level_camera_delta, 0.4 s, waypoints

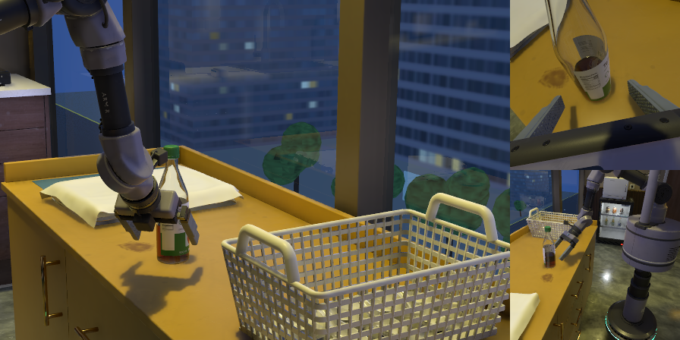R -175 496 1606, 18 69 70, 97 0 -24, 110. Camera 1383, 0 22 98, 100 -1 0

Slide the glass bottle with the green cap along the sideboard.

R487446448495500502500
